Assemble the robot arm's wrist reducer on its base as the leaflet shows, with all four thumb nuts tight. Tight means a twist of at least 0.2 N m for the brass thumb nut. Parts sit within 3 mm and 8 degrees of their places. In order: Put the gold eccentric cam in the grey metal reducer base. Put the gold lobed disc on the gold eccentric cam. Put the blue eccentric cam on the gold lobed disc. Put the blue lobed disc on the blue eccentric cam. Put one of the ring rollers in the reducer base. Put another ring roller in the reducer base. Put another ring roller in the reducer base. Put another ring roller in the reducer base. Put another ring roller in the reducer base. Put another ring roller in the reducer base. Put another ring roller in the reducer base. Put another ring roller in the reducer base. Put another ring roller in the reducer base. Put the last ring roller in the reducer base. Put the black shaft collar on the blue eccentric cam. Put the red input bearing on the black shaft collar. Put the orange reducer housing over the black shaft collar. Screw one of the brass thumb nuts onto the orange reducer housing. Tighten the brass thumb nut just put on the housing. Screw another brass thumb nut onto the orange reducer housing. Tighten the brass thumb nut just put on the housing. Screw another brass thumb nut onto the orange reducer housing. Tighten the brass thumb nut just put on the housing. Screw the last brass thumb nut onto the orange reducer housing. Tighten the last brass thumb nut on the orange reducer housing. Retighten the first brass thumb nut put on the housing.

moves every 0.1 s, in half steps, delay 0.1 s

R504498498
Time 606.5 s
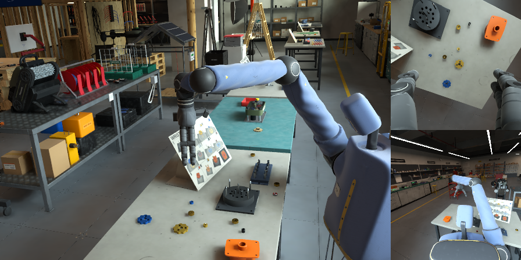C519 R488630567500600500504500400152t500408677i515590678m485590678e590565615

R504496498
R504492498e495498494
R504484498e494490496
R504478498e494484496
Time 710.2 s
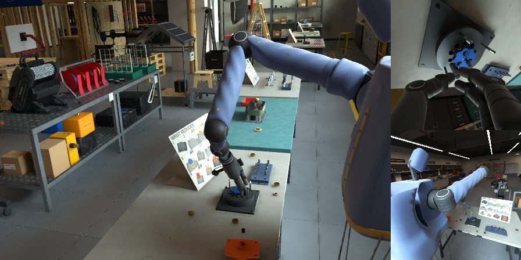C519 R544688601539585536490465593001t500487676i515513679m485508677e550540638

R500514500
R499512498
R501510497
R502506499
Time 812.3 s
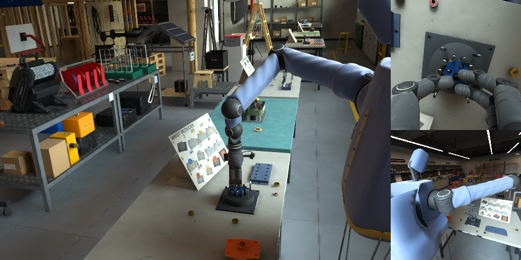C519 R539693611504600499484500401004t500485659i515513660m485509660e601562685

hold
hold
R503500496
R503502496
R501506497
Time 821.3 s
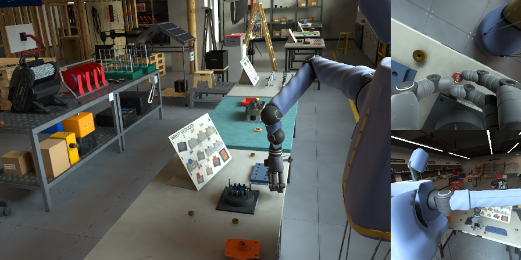C519 R583705621499600500511500401002t500485659i515520662m485499656e645578698

hold
R498476496
R491452496e509478500
R473434491e493464499
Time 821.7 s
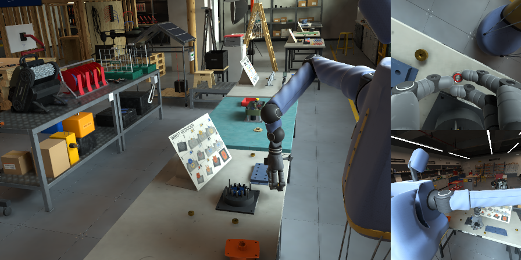C519 R582702621499600500511500401002t500485659i515520662m485499656e646577698

R453428486t500511494i500482490
R422432479
R402448475
R390464473499500498500e400468475
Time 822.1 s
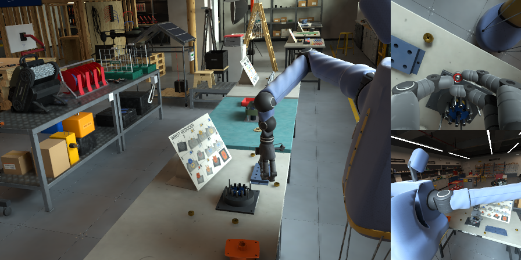C519 R570689618499600500511500401002t500485659i515520662m485499656e637569696

R387480472499500498500e398472471
R395496475e406486469
R410508478500500500500
R437516482
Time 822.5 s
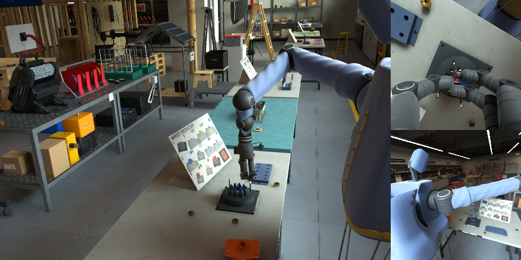C519 R546686613501600499511499401002t500485659i515520662m485499656e614563690

R461520489
R484512495
hold
hold
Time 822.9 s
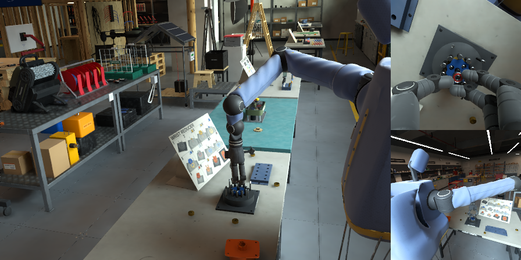C519 R539690612501600499511499401002t500485659i515520662m485499656e605565687

hold
hold
R501502497
R501506497499500503500
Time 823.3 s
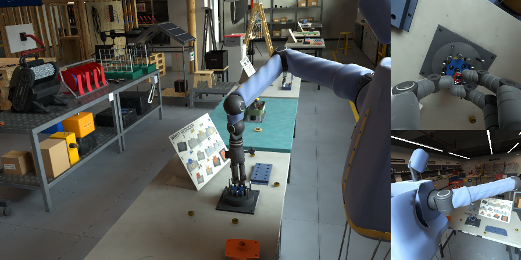C519 R539690612501600499511499401002t500485659i515520662m485499656e605565687

R501506497
hold
R501500497t500510495
R501502497
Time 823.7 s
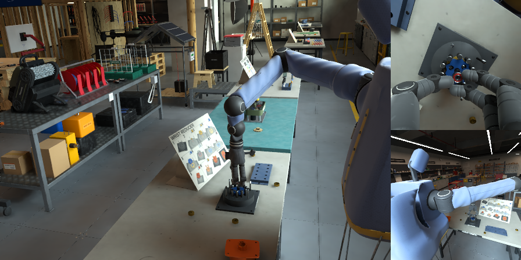C519 R539691612500600499511499401002t500485659i515520662m485499656e605566687

R501502497
R501502497
R501504497
hold
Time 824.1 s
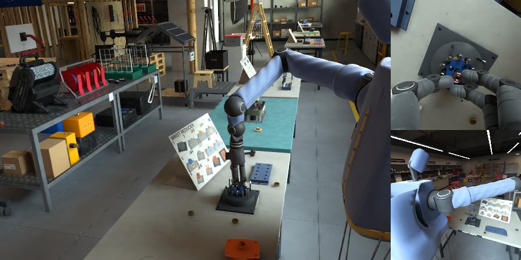C519 R539692612500600499511499401002t500484659i515519661m485499656e605566687

R501502497
hold
hold
R499498498
hold
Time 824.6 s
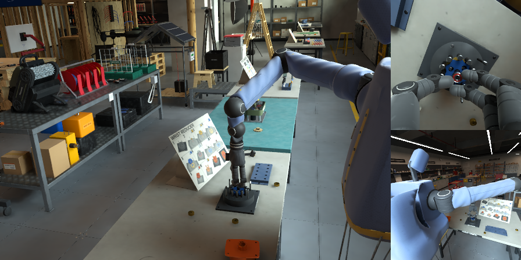C519 R539693612500600499511499401003t500484660i515520661m485499656e605567687

hold
R501500497
R501502497
R499506498
R499508498
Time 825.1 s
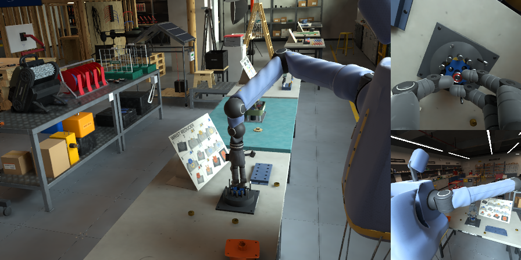C519 R539693612500600499511499401002t500484660i515520661m485499656e605567687

R501506497
R501504497t500508496i500486493
Rt500503499i500495498
Rt500499500i500501500m500501500
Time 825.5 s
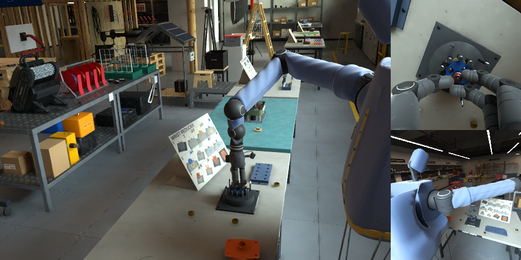C519 R539695612500600499511499401002t500484660i515520661m485499656e605568687

Rt500498500i500502500m500502500
Rt500496500i500504500m500504500
Rt500495500i500505500m500505500
Rt500490500i500510499m500521503
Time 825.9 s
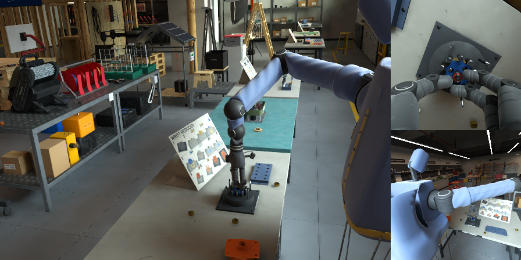C519 R539695612500600499511499401006t500482660i515522662m485501656e605568687

Rt500493499i500506498
Ri500501499m500517503
Ri500496499m500509502
Ri500496500
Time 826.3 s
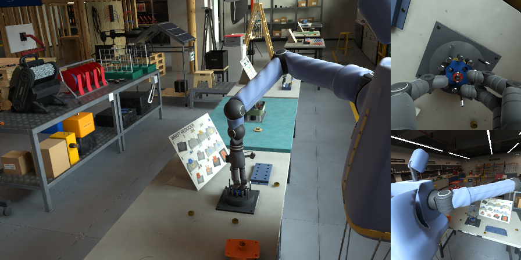C519 R539695612500600499511499401028t500474659i515528660m485521659e605568687

hold
R501496497
R501492497
R501486497
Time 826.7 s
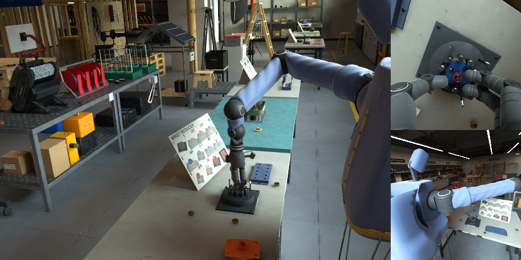C519 R539695612500600499511499401028t500474659i515525660m485524660e605568687

R501478497e504486500
R501472497
R501474497
R501482497
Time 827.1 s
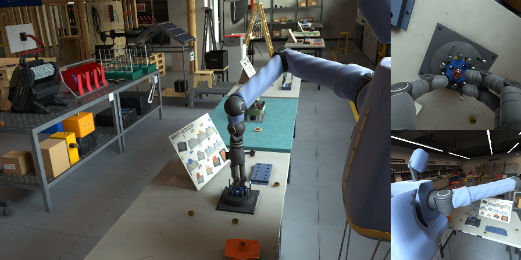C519 R539690612499600499511499401028t500474659i515525660m485524660e605565687

R501488497
R501490497
hold
hold
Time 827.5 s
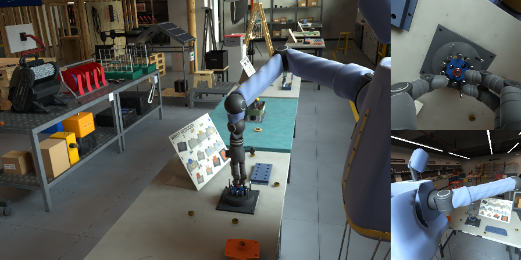C519 R539688612500600499511499401028t500474659i515525660m485524660e606564687

hold
Rt500498503i500502503m500503503
Rt500488512i500516513m500517513
Rt500460521i500540520m500540520
Rt500447516i500551516m500551516
Rt500451505i500544505m500544506
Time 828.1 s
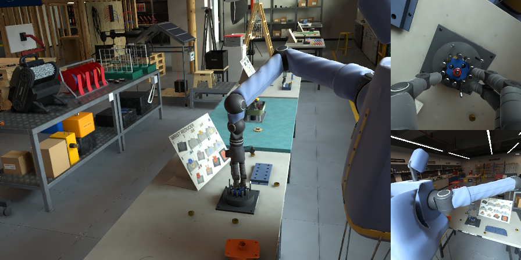C519 R539689612500600499511499401080t500449677i515551678m485551678e606564687

hold
Rt500486497i500515497m500515497
hold
hold
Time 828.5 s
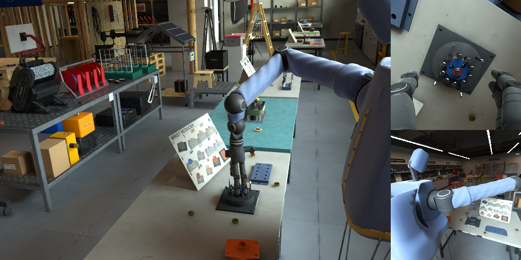C519 R539688612500600499511499401152t500410677i515586679m485586679e606564687

R501476488t500509500i500490500m500492500
R501454475500502500500t500512500i500488500m500488500
R501444444500504500500t500511499i500489499m500489499
R500450412502506499500t500509499i500490499m500490499e435448461
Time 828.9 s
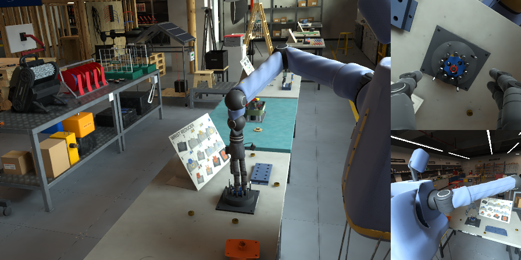C519 R538682608499600499510499400139t500418677i515580679m485580679e605562687

R497462392502508499500t500507500i500490500m500490500e414434445
R495474384501508497500t500506500i500495500m500495500e409452440
R497484374499508498500t500506500i500496500m500496500e405478436
R497490374500508500500t500500501i500495501m500496501e399496428
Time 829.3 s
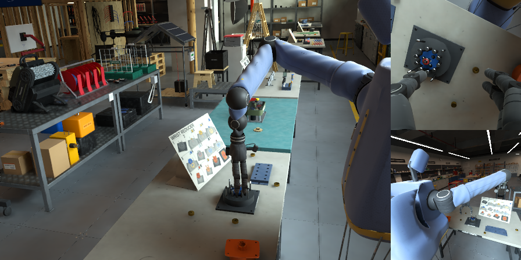C519 R537676585500600500504500400121t500427677i515570678m485570678e587551675

R498498371500510500500t500497500i500498500m500499500e397502420
R498504369497510499500t500502500m500499500e401502411
R500510368497510499500t500510500i500493500m500493500
R498512367500508500500t500502500i500501500m500500499
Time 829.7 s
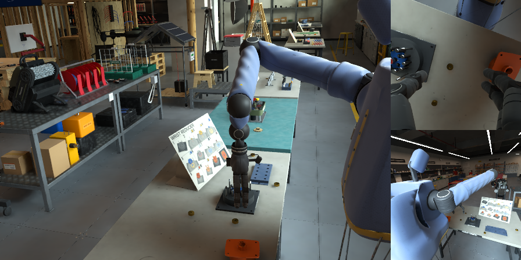C519 R536676558500600500496500400117t500428677i515568678m485568678e564549656

R498518367500508500500t500500499m500501500
R497522369498508501500t500498499i500504500e418526391
R497528383498508501500m500502500e432528400
R499532393498508501500e441536406
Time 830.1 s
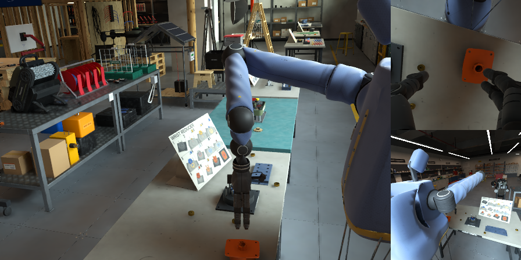C519 R535680530500600500490501400115t500430677i515568678m485568678e542553632

R500534420498506501500e459538433
R501534448498504501500
R502522477
R501508493
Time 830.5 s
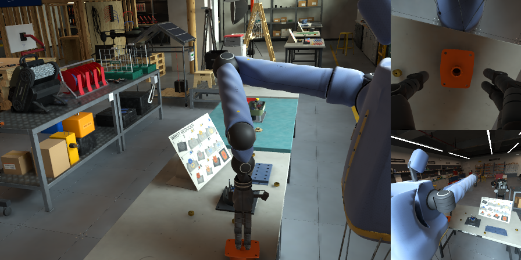C519 R535688515501600500486500401115t500431676i515568678m485568678e532559614

hold
R501498497
hold
R499504498
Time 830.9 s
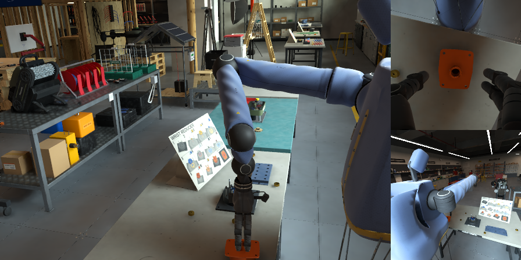C519 R535688515500600500486500401115t500431676i515568678m485568678e531561614

R497510499501502502500
R497520499501504502500
R499530498
R501536497500500500500
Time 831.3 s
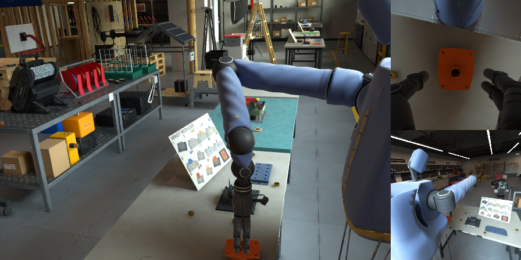C519 R534691515500600500484500401115t500431676i515568678m485568678e531563613

R501538497
R502538499
R502538499e498530501
R503532496e497522495
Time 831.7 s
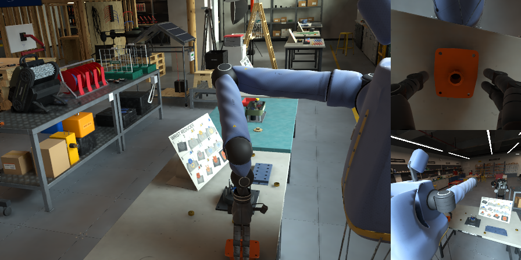C519 R534700515500600500484500401115t500431676i515568678m485568678e530570613

R501522497
R501514497
R502510499
hold
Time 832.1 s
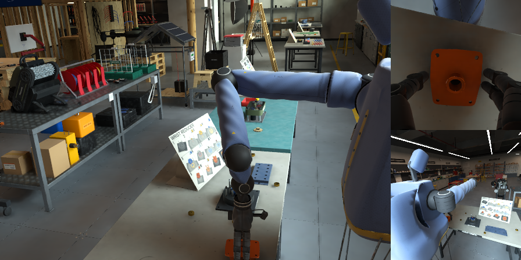C519 R534706515500600500484500401115t500431676i515568678m485568678e529574612

hold
R501498497t500503500i500498500m500498500
Rt500512500i500490500m500489500
Rt500512500i500489500m500488500
Rt500509500i500489500m500488500
